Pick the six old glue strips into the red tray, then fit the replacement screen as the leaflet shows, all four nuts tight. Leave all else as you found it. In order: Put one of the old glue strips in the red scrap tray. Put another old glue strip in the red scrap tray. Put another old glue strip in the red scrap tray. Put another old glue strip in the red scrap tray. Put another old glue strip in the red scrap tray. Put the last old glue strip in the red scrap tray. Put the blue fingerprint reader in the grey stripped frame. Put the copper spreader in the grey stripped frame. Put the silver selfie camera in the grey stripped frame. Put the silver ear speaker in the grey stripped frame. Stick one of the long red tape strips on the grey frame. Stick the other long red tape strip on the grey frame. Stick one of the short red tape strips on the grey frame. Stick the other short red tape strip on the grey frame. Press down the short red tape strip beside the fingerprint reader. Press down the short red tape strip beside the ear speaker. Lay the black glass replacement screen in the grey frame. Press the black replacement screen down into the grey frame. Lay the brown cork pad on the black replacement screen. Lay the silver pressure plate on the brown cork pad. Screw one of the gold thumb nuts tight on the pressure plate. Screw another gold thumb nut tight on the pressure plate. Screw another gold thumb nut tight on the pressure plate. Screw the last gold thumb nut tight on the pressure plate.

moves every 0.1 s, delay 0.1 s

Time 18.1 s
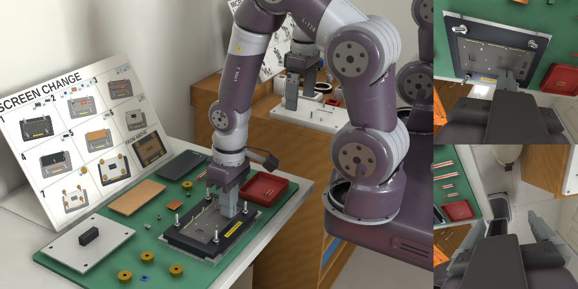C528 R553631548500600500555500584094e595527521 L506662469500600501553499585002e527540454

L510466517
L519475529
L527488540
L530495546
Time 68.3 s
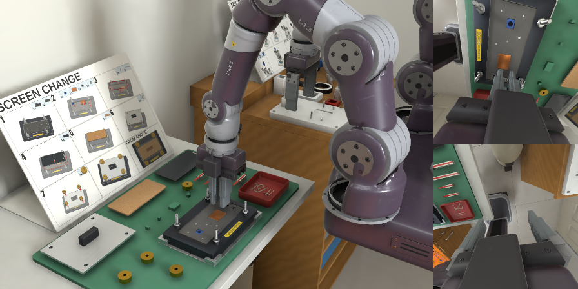C528 R553631548500600500555500584094e595527520 L502663478499600500415500553013e527542458

L503504500
hold
hold
hold
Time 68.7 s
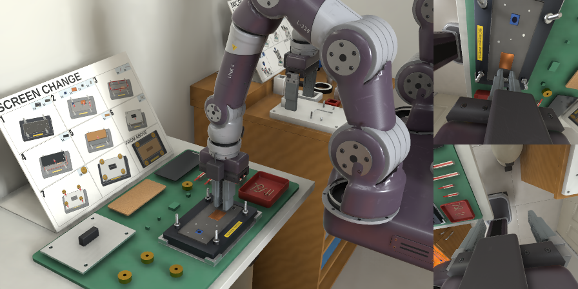C528 R553631548500600500555500584094e595527521 L503665479500600500415500553013e526543460

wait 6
L501500500
L501501500
L501501500
L501501500
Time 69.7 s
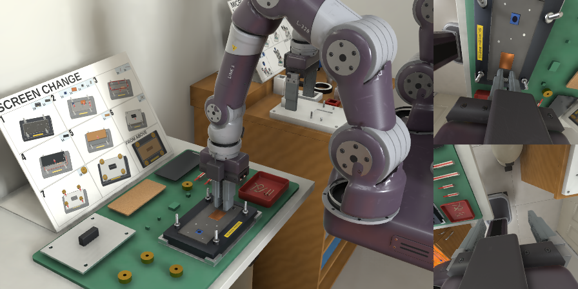C528 R553631548500600500555500584094e595527520 L504665479500600500415500553013e526544460

hold
L501500499
L501501499
hold
L501499499
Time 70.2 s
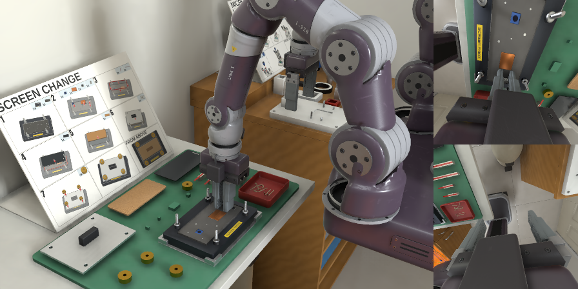C528 R553631548500600500555500584094e595527520 L504666479500600500415500553013e526544460

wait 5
L500499500
hold
hold
hold
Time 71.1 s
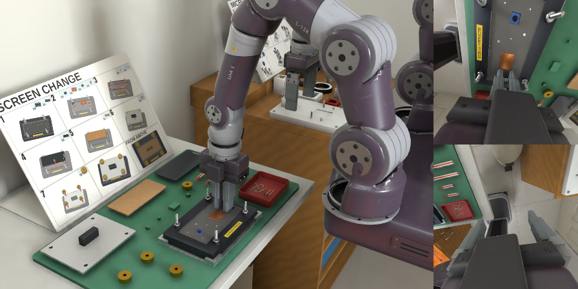C528 R553631548500600500555500584094e595527520 L504665479500600500415500553013e526544460

hold
L500500499500500500504
hold
hold
hold
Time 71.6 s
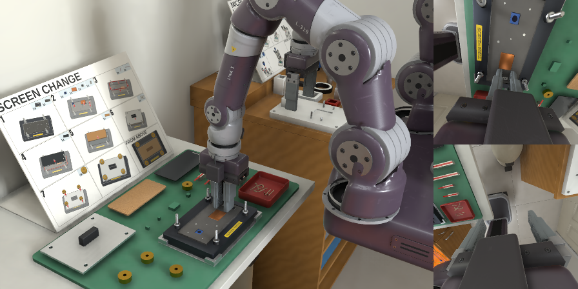C528 R553631548500600500555500584094e595527520 L503666479500600500415500553017e526544460

L501495500
L501488500
L499480504
L495471514
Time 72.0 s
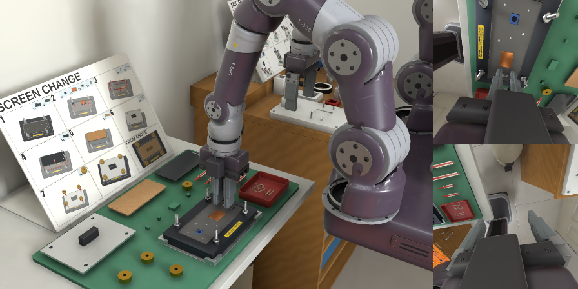C528 R553631548500600500555500584094e595527521 L503662479500600500415500553017e527543459

L490474528500500500496
L485486541
L482498547
L482506547
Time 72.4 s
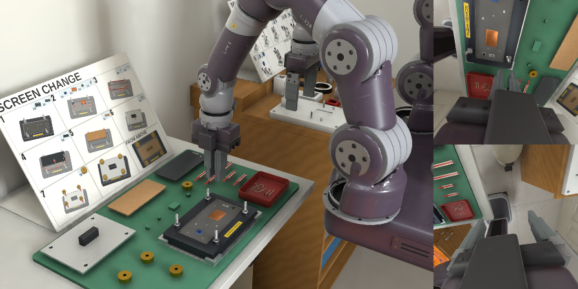C528 R553631548500600500555500584094e595527520 L498654493500600500415500553013e529540461

L486514537
L492522523
L497523510
L499517503
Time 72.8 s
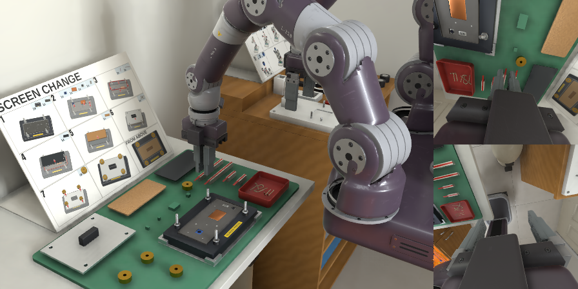C528 R553631548500600500554500584094e595527520 L493661507501600499415501553013e524550472

L500510500
hold
hold
hold
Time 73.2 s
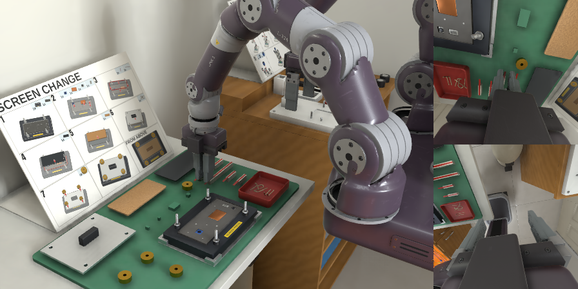C528 R553631548500600500555500584094e595527520 L493665508500600500416500553013e522553474

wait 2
L501503500500499500497
L501506500
L501510500
L501512500
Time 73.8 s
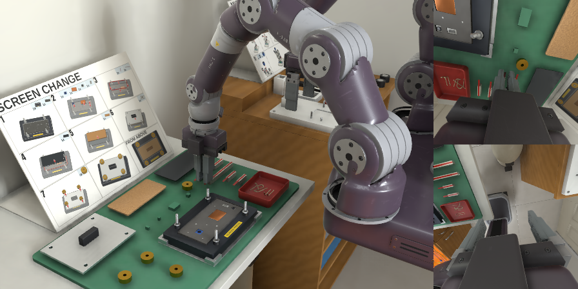C528 R553631548500600500555500584094e595527520 L493666508500600500415500553010e522554475

L501510500
L501506499
hold
L501500499
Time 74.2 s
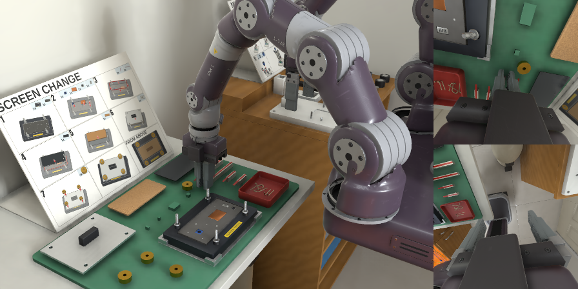C528 R553631548500600500555500584094e595527520 L493671508500600500415500553010e521557477

hold
L500500500500500500490
hold
hold
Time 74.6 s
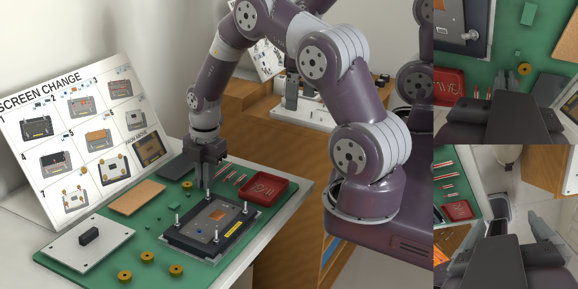C528 R553631548500600500555500584094e595527520 L493671508501600500415501553004e521558477

hold
hold
hold
L500498500
L501495500
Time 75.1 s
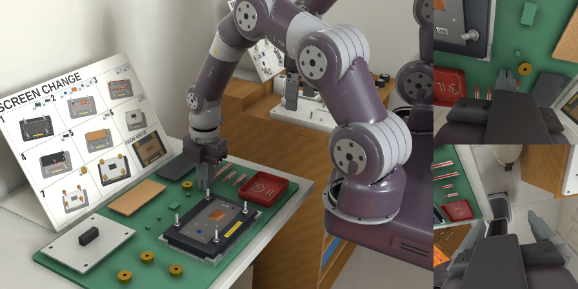C528 R553631548500600500555500584094e595527521 L493671508501600500415501553003e521558477

L502489501
L503484503500500500500
L505476507
L508469510
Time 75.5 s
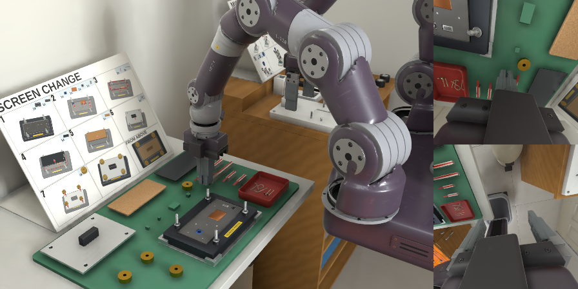C528 R553631548500600500555500584094e595527520 L493667509500600500415500553003e522555476

L512465517
L516464523
L517465526
L517468525
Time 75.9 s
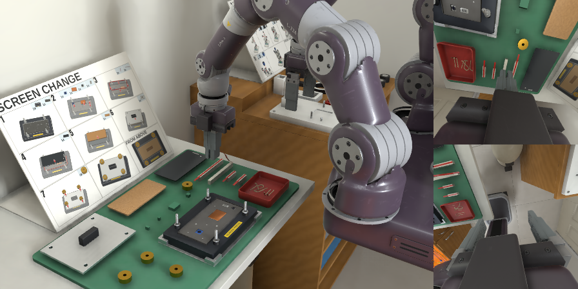C528 R553631548500600500555500584094e595527520 L498653517500600500415500553003e529548475

L513474514
L509480503
L509488493
L512494485
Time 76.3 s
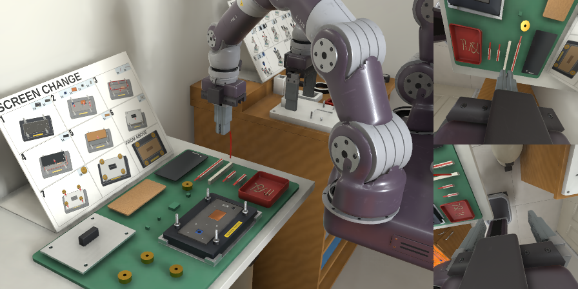C528 R553631548500600500554500584094e595527520 L504641523500600500415500553003e534544475

L515497477
L517499470
L518499464
L517499458
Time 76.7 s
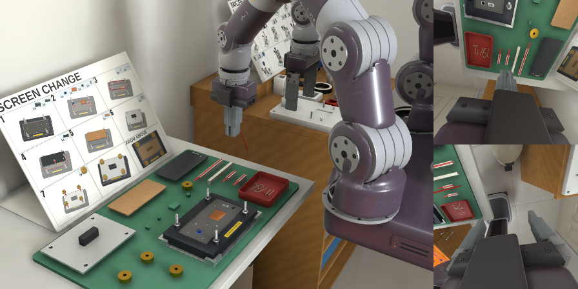C528 R553631548500600500555500584094e595527520 L510640514500600500415500553003e539538468

L512500453
L508500451
L502499451
L495499452
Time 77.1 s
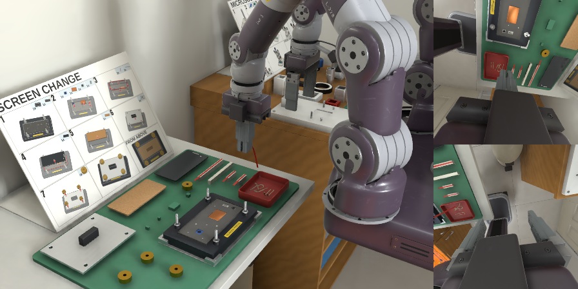C528 R553631548500600500555500584094e595527521 L516640495500600501415500553003e544531455

L488500455
L483502458
L481506461
L479510464
